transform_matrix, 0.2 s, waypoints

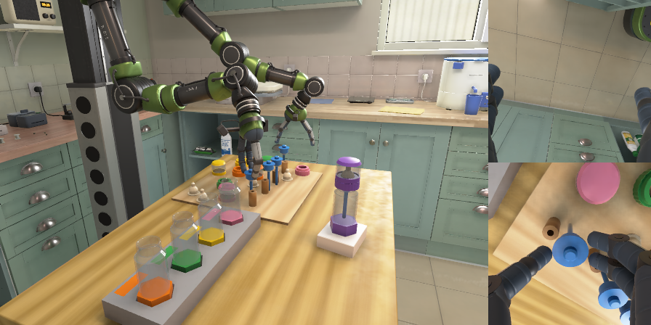R 548 -314 959, 0 0 -100, -56 83 0, 35, tips 0 -26 146, 12 26 146, -12 26 146. L 601 221 895, 0 0 -100, -100 0 0, 126, tips 0 75 145, 12 -74 147, -12 -74 147. Base. Camera 748 -1087 1262, -26 91 -33, 96 26 -2
right matrix: -0.828 -0.560 -0.004 0.548 -0.560 0.828 -0.002 -0.314 0.004 0.001 -1.000 0.959; gripper: 0.035; thumb: 0.000 -0.026 0.146; index: 0.012 0.026 0.146; middle: -0.012 0.026 0.146
left matrix: 0.000 -1.000 -0.003 0.601 -1.000 0.000 0.001 0.221 -0.001 0.003 -1.000 0.895; gripper: 0.126; thumb: 0.000 0.075 0.145; index: 0.012 -0.074 0.147; middle: -0.012 -0.074 0.147
base: 0.000 0.000 0.000

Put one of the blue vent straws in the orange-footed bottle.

right matrix: -0.828 -0.560 -0.003 0.548 -0.560 0.828 -0.002 -0.314 0.004 0.000 -1.000 0.959; gripper: 0.025; thumb: 0.000 -0.020 0.146; index: 0.012 0.020 0.146; middle: -0.012 0.021 0.146
